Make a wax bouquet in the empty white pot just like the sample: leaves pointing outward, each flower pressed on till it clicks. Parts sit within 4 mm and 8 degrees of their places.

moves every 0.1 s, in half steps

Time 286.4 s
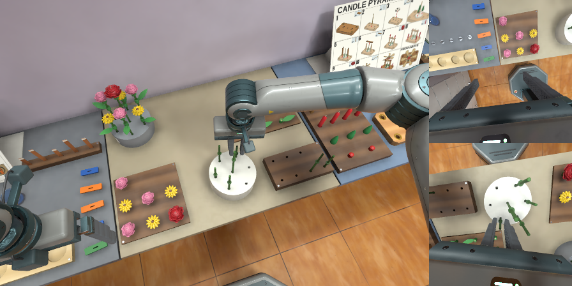C562 R513677338501600504400501498022e596597324 L426642265500600500596500529128e394553189

hold
R502480500
R502462500
R504438499
R512424496
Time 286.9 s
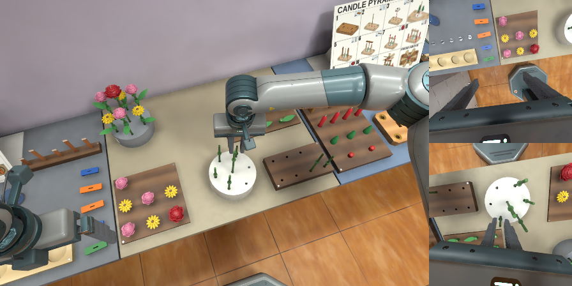C562 R512674338501600504400501498022e596595324 L426642265500600500596500529128e394553189

R538422494
R568428492498500500500
R601442488498498500500
R627452486e618480480
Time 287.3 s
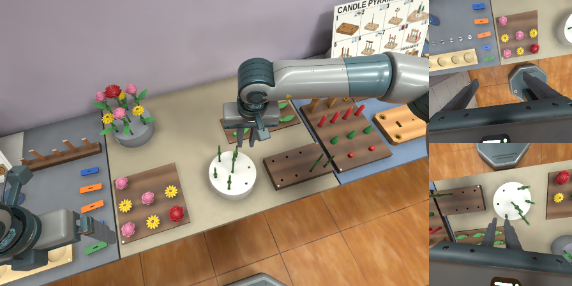C562 R520662337501600503400501498022e604590322 L426642265500600500596500529128e394553189

R643464484498496500500e633488473
R649472483496496501500e638496466
R651478483e638504460
R653484482496496499500e637510455
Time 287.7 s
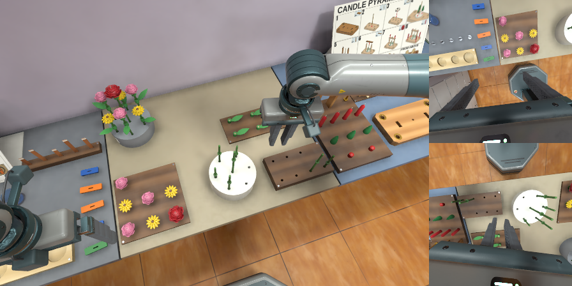C562 R543657335500600503400500496022e627588317 L426642265500600500596500529128e394554189

R653490482e637514446
R653498482496496499500
R651510483
R643524484496496499500
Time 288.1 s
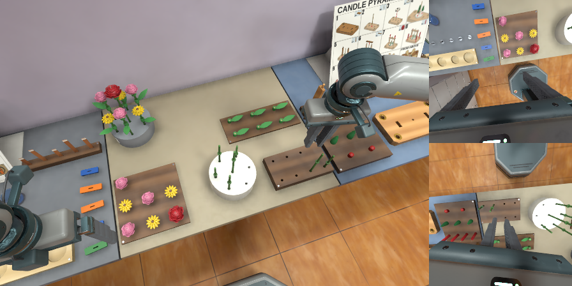C562 R567656332500600501400500494022e648591308 L426642265500600500596500529128e394554189

R619544486
R591558488
R558558493
R529550493e524520486
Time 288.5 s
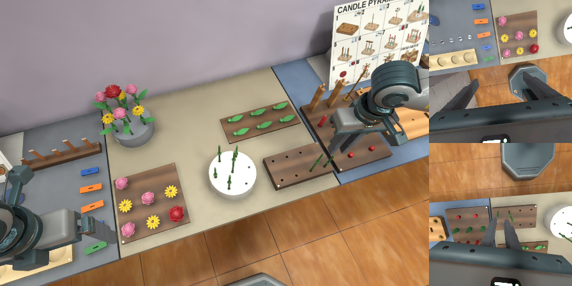C562 R583664330500600500400500492022e662599300 L426642265500600500596500529128e394554189

R512534498
R504522497
hold
hold
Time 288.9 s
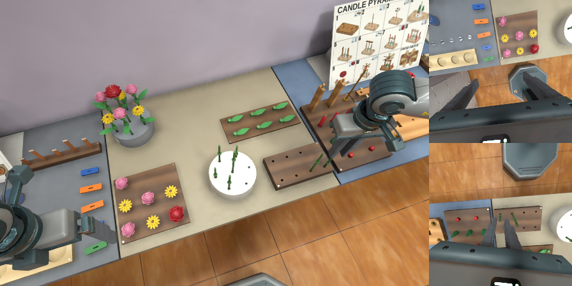C562 R584669330500600500400500492022e663600299 L426642265500600500596500529128e394554189

hold
R500500498
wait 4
R497498496
hold
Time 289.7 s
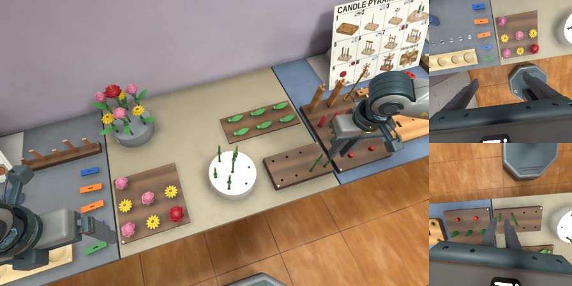C562 R584669330500600500400500492022e663600299 L426642265500600500596500529128e394554189

hold
R500498498
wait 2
R502514502
R503530504
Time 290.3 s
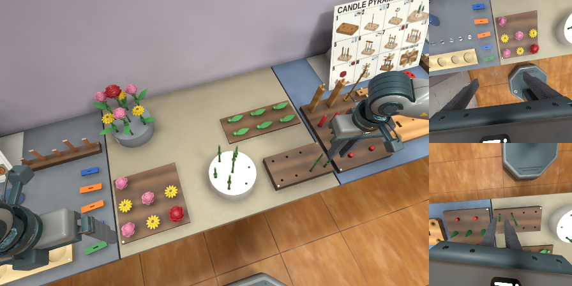C562 R584669330500600500400500492022e663600300 L426642265500600500596500529128e394554189

R503550506500498502500
R503560504
R502556502
R502544500502500500500
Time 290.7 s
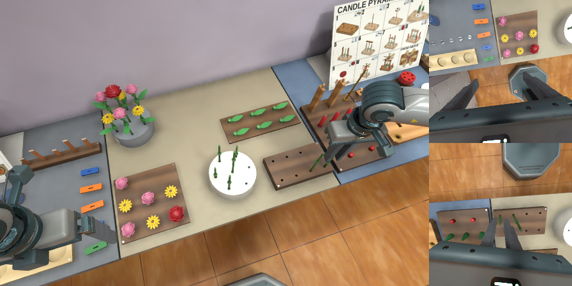C562 R584678331500600499400500492022e663604300 L426642265500600500596500529128e394554189

R500530500
R500518498
hold
R500504498500500500478
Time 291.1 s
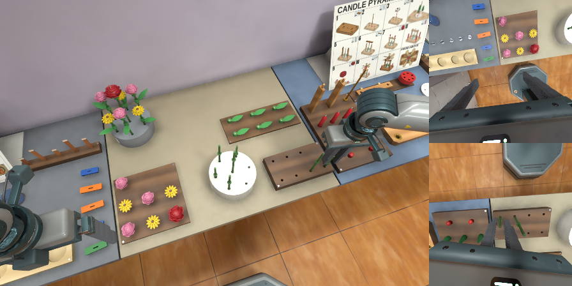C562 R584682331500600500400500492022e663606301 L426642265500600500596500529128e394554189

hold
hold
hold
R500496498
R500480498
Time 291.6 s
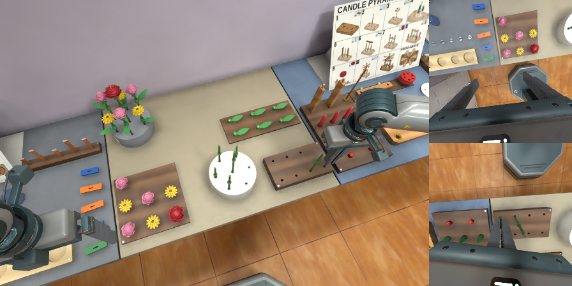C562 R584682331500600500400500492005e663606301 L426642265500600500596500529128e394554189

R500456498
R496418499e497460496
R488388502
R463378508500502500500
